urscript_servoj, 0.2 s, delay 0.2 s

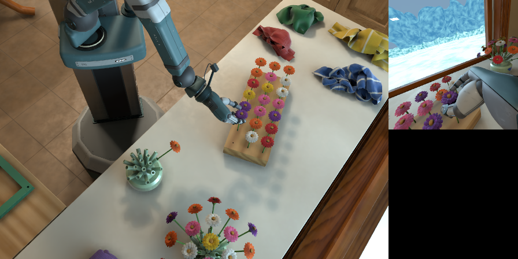R joints -48 36 119 -38 67, 445 490 168, -2 82 -57, 100 2 0, 25, tips 15 18 124, 16 73 126, 7 43 70. Torso joints 618. Base. Camera 1047 192 1177, -49 11 -87, 18 98 3
servoj([-0.8452, 0.6364, 2.0719, -0.6610, 1.1718])
rq_move(189)
set_thumb([0.015, 0.018, 0.124])
set_index([0.016, 0.073, 0.126])
set_middle([0.007, 0.043, 0.070])
set_torso([0.618])
set_base([0.000, 0.000, 0.0000])

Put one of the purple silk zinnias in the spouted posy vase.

servoj([-0.8227, 0.4493, 2.1354, -0.4515, 0.9477])
rq_move(230)
set_thumb([0.015, 0.023, 0.123])
set_index([0.016, 0.068, 0.125])
set_middle([0.007, 0.043, 0.067])
